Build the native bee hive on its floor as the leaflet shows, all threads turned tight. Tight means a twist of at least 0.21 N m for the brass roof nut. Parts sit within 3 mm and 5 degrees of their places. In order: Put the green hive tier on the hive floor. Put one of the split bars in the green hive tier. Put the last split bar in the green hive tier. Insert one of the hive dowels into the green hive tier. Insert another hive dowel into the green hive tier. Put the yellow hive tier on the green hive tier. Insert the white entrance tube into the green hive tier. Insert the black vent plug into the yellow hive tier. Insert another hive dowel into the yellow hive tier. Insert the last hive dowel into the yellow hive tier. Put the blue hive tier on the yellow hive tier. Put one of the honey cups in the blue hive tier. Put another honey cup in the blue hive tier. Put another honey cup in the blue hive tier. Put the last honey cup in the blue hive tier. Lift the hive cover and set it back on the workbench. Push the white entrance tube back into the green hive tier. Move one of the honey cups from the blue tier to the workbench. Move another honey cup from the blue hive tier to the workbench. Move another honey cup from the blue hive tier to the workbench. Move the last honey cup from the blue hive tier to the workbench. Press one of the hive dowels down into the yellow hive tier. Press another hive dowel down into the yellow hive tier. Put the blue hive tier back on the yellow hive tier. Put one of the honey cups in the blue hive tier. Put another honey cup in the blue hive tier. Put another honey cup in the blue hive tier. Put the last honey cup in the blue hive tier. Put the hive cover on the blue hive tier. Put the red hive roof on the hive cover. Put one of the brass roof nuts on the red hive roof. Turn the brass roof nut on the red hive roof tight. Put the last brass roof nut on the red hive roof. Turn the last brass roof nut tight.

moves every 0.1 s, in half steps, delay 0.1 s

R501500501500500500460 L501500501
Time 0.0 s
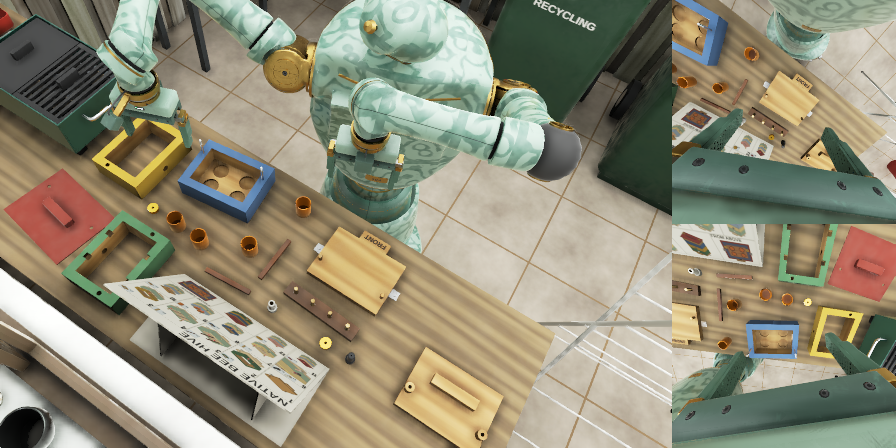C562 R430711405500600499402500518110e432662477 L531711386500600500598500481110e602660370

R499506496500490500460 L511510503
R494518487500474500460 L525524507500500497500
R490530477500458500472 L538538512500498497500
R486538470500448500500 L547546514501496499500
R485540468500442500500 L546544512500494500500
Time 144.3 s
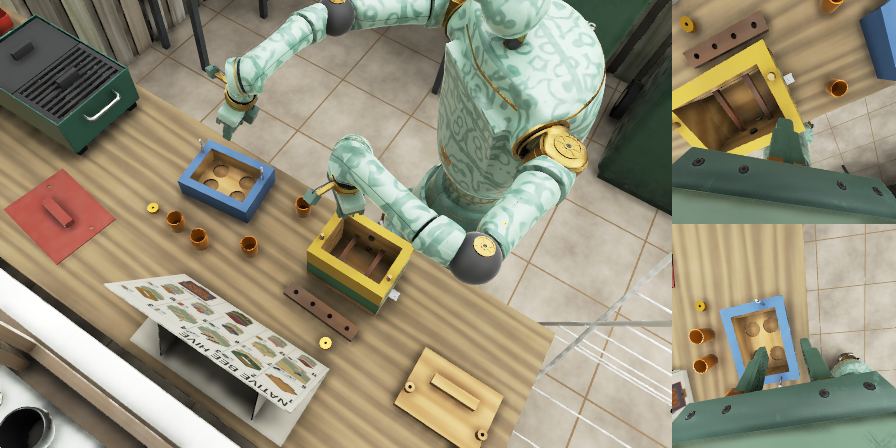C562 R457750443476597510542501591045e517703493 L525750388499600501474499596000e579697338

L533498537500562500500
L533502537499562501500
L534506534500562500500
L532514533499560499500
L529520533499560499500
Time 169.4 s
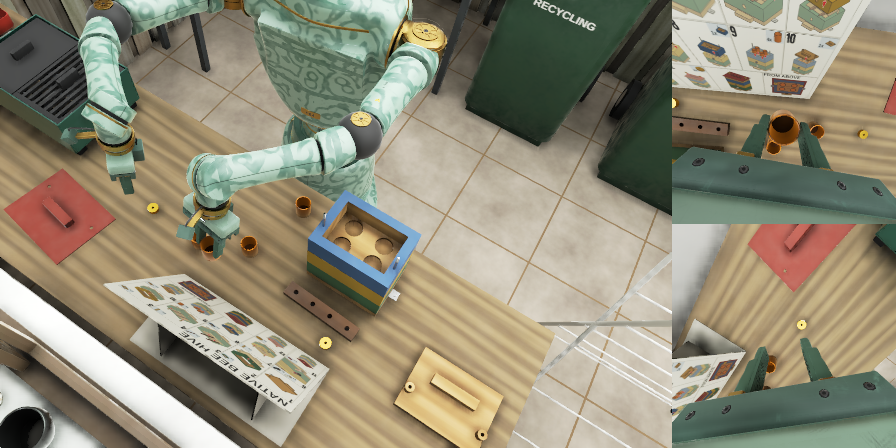C562 R408741394488599494471502596045e395698469 L455746359484597480422500563039e529697401

B517519519
R501498501 B517519519
B515517517
B513515514
B510511511
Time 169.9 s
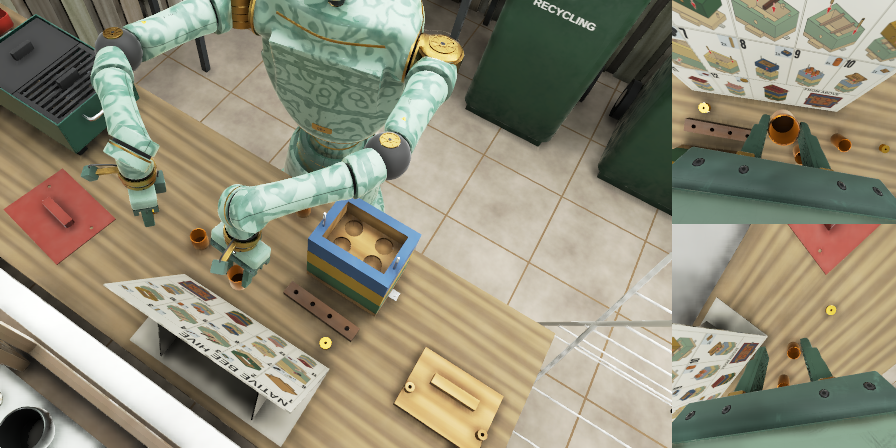C562 R422741376488599493465502594045e404698449 L472746344485597479418500558039e543697391

B507508507
hold
B503502503
B505504505
B509507508
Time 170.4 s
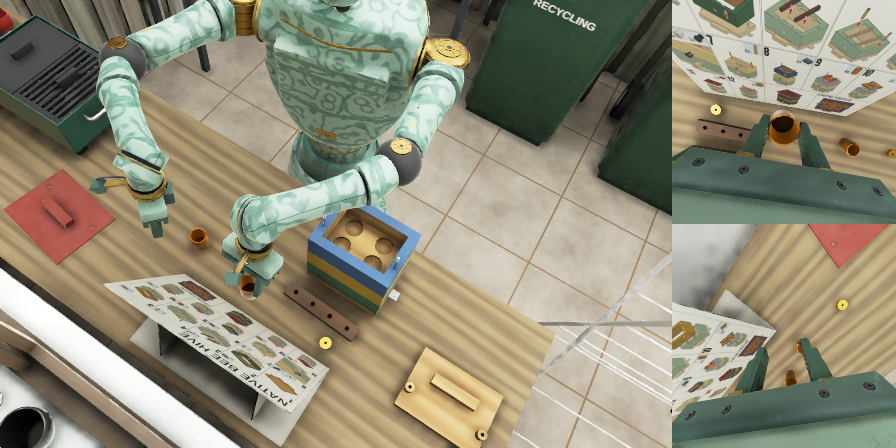C562 R426740371488599493463503593045e408698442 L477745340486597478417500556039e548697387

B512510511
B514513514
B516515516
B517515517
B518515517
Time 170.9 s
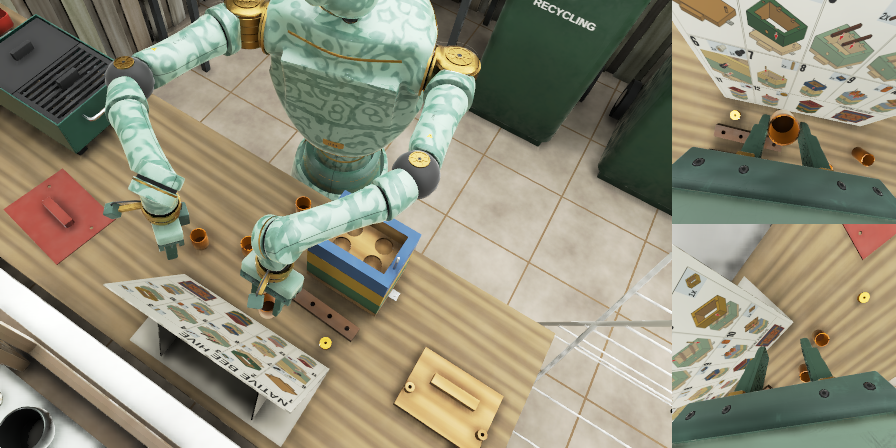C562 R436740357489599492459503591045e414698429 L488745329487597478415500552039e556697380

B517515516
B515513515
B513511513
B510509510
B507506506
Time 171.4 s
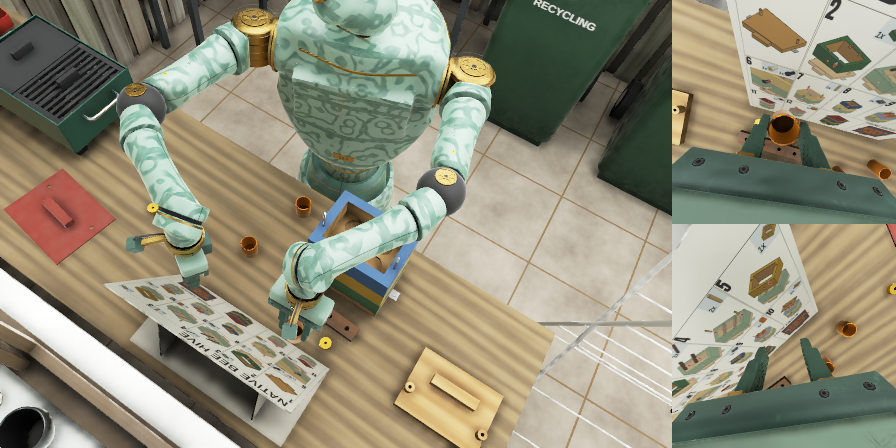C562 R448740343489599492454502589045e423698412 L502746317488597477412500548039e567697372

hold
hold
hold
hold
hold
